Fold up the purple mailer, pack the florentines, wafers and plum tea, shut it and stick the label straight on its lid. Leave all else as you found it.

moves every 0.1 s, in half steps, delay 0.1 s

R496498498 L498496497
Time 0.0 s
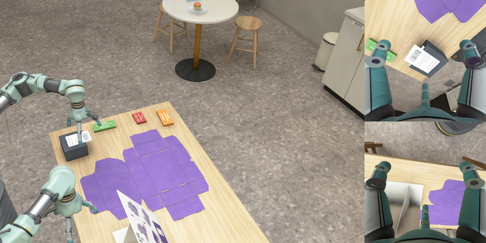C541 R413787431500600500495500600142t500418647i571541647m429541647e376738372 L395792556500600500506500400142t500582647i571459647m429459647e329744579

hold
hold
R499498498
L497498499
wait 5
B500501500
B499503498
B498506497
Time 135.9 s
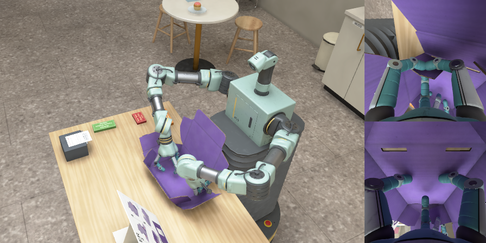C541 R501828530518594470598483504059t500463639i533519639m468519640e480751613 L535819498541586530467545417000t500506632i505498632m490494632e573753452

hold
hold
hold
R504488502t500494505i512505508m496502505 L503500501498500504500
R503456505t500486508i521510509m489506507 L506500503495500507500
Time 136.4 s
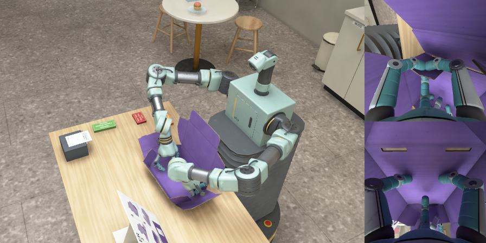C541 R501828530518594470598482504060t500462640i533519641m467520641e480750613 L534820498546583531466549419000t500506632i505498632m490494632e570753455

R496422514t500485508i524512509 L506500503494500510500
R489398525497502499500t500492503i518509503 L510498506493498511500
R476392535500512493500t500499500i497500499 L512498505493498511500
R464402542503526485500i490496497 L512498505493500511500
R454416548504536479500t500501500i489495498e508470558 L509500504493500511500
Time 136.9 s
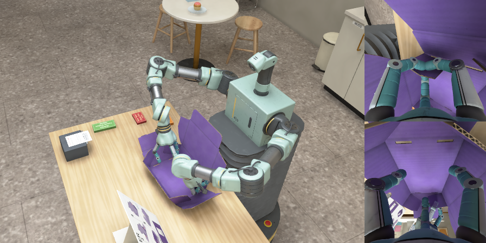C541 R496808536520593469597477494087t500449646i547527647m457525647e482741622 L535819499539588526462541417000t500506632i505498632m490494632e573752453

R448426553505538476500 L509500504494500510500
R444436560505538476500 L509500504495500507500
R444448567505538476500
R444456571506540478500
R444464574506540478500
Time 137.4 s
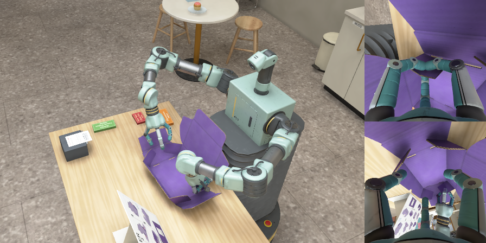C541 R485796547526590466588463469085t500449647i544525647m457525647e484738637 L535819499535591524460537416000t500506632i505498632m490494632e575750452

R445474573506540478500
R446482575505538476500
R450492573505538476500
R450500570506538478500
R455510565506538478500
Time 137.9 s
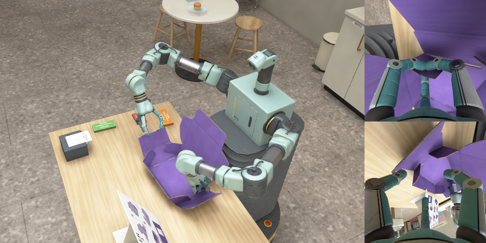C541 R473793563531587461567451444085t500449647i544525647m457525647e487741650 L535819499535591524460537416000t500506632i505498632m490494632e575750452

R457516562506538478500
R462526554506540478500
R467534547506540478500
R474544536506540478500
R479552528505538476500
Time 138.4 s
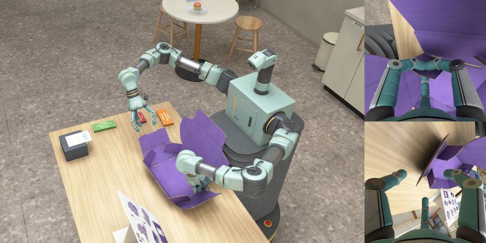C541 R464799574532583455539445426085t500449647i544525647m457525647e488746657 L535819499535591524460537416000t500506632i505498632m490494632e575750452

R487562514504538479500e497532506
R495570503504538479500e497530502
R505578488506540478500
R510578478504538479500
R511556480503526485500
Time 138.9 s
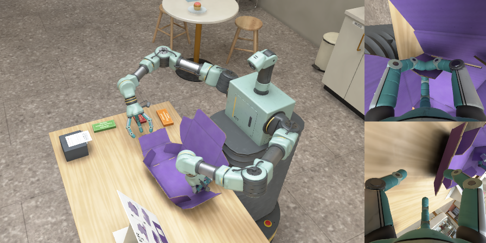C541 R463815575532580449506444417084t500449647i544525647m457525647e488753658 L535819499535591524460537416000t500506632i505498632m490494632e575751452

R506528487
hold
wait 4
R504496500
hold
hold
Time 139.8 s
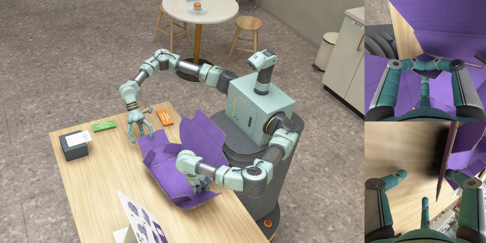C541 R463818573532579447500444417084t500449647i544525647m457525647e488755658 L535819499535591524460537416000t500506632i505498632m490494632e575751452

hold
R498476508
R492460518
R482460536503500501500
R477478544506500503500
R480502533514500508500
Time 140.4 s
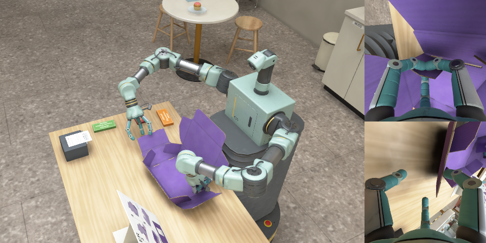C541 R461813577532579448500445417084t500449647i544525647m457525647e489753660 L535819499535591524460537416000t500506632i505498632m490494632e575751452

R488516511524498514500
R498526492532498519500
R502524483533498520500
R504516486522498515500
hold
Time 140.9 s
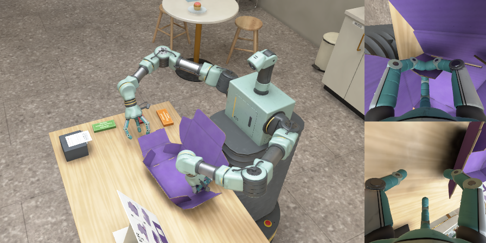C541 R458818579523590463506461408084t500449647i544525647m457525647e487749655 L535819499535591524460537416000t500506632i505498632m490494632e575751452

hold
hold
hold
hold
R512506481493500495500 L503504498
R519512466485500490500 L503506498
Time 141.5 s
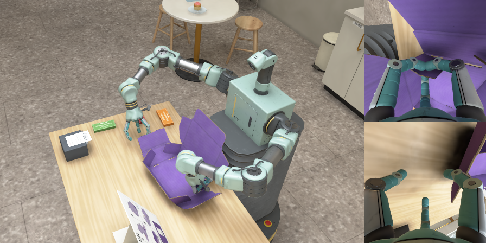C541 R458819578521592466507464407084t500449647i544525647m457525647e487749654 L535819499535591524460537416000t500506632i505498632m490494632e575751452

R522514455474500483500 L503508498
R519504452467500480500 L504508500
R514496457462500478500
R513488458462500478500
R511484459460500479500
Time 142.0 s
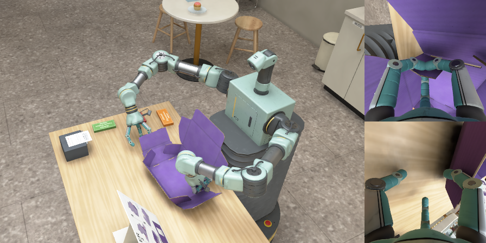C541 R463820568534577446500442418084t500449647i544525647m457525647e485758653 L535819499535591524460537416000t500506632i505498632m490494632e575751452

R510480453462502478500
R509480448468502481500 L506508499
R512478445476500486500
R513476442486500492500
R514476441i500501499
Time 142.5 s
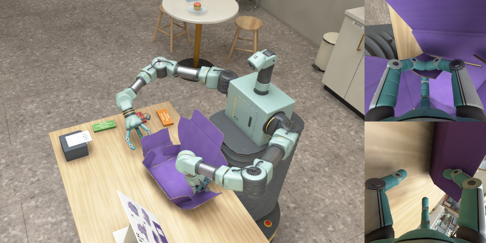C541 R465816557543558431492427432084t500449647i544524647m457525647e484765650 L535819499535591524460537416000t500506632i505498632m490494632e575751452

R513480439498500497500
R514484441501498497500
R510490457i501502500
hold
hold
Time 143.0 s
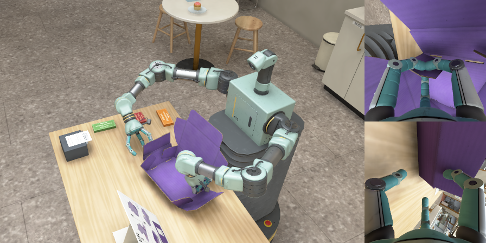C541 R467813546545557432491427433084t500449647i543525646m457525647e482764642 L535819499535591524461537416000t500506632i505498632m490494632e575751452

R504498500
hold
Ri501501501
Rm490506500
Rm489506501
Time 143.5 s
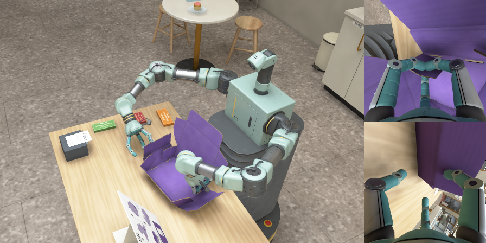C541 R467813546545557431491427433086t500449647i544526647m455526647e482764642 L535819499535591524461537416000t500506632i505498632m490494632e575751452

Ri501500500m489506501
Rm492505501
Rm492505500
Rm492505500
Rm492504499
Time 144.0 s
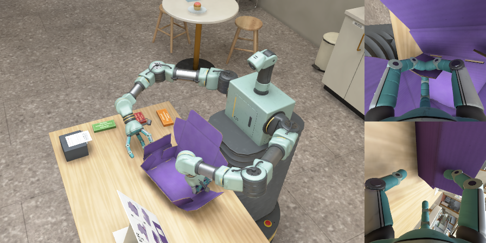C541 R467813546545557431491427433097t500449647i544526647m441534648e482764642 L535819499535591524461537416000t500506632i505498632m490494632e575751452

Rm493504499
Rm493504499
Rm494504499
Rm494503499
hold
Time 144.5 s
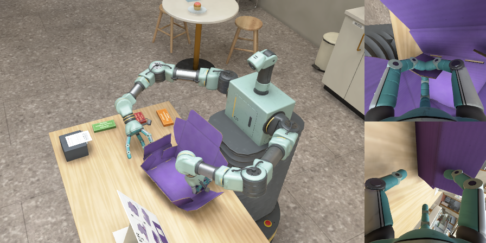C541 R467813546545557431491427433106t500450647i544526647m429541646e482764642 L535819499535591524461537416000t500506632i505498632m490494632e575751452

Rm498501499
hold
R505496497 L506508499
R514498492500496500500 L503510498503500494500
R523498484502492499500 L501512495507500489500
R534500478502488499500 L499514494511500482500
R534500476503490498500 L499514494511500482500
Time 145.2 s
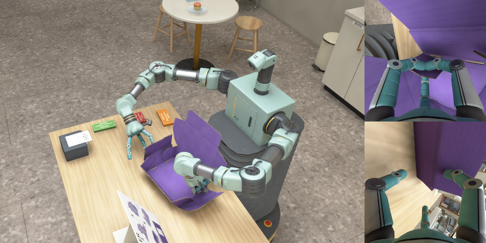C541 R470813544548557433493427432107t500450647i543526647m427542645e481764641 L534820499540588527463542417000t500506632i505498632m490494632e573752453

R536500475502496496500 L500514496511500482500
R534500476502500496500e496496481 L500514496511500482500e485514513
R536502475502502496500 L500514496511502482500e471518521
R532504472502502496500 L500516496511502482500
R531506470502502496500 L498516497511502482500
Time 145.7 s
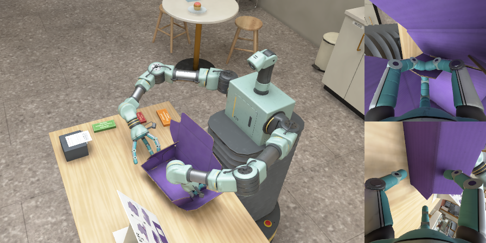C541 R477814539550557435492428431107t500450647i543526646m427542645e481764638 L533821498551579534469553421000t500506632i505498632m490494632e568754456

R527506471502502496500 L498514497511500482500
R522504478502502499500 L498510497
Lt500484485
hold
R504502495m502500501
